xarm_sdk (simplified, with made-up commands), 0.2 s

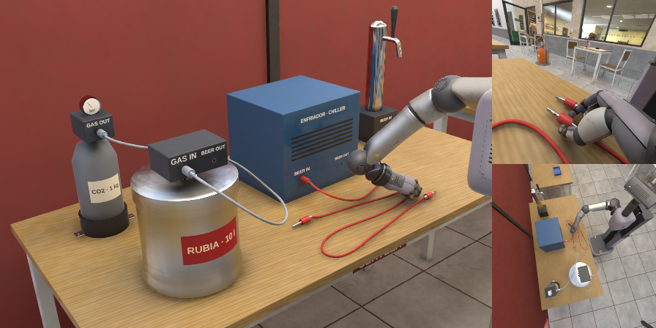R 448 -260 14, 13 -65 -75, -96 -26 6, 10, tips 14 24 104, 13 54 105, 6 38 52, -9 36 47. Base. Camera -375 964 749, 72 -56 -41, -62 -78 -4
arm.set_servo_cartesian([447.8, -259.7, 13.7, 175.6, -41.0, -72.2])
arm.set_gripper_position(100)
arm.move_thumb(14.4, 23.8, 104.1)
arm.move_index(12.9, 54.0, 104.9)
arm.move_middle(5.6, 37.9, 52.3)
arm.move_ring(-8.6, 36.3, 46.6)
base.move(0.0, 0.0, 0.0)

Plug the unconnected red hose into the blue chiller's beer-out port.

arm.set_servo_cartesian([447.7, -259.8, 13.8, 175.7, -41.0, -72.2])
arm.move_thumb(14.5, 23.9, 104.1)
arm.move_index(12.9, 53.0, 104.9)
arm.move_middle(5.5, 37.9, 52.2)
arm.move_ring(-8.6, 35.7, 47.1)
base.move(0.0, 0.2, 0.0)
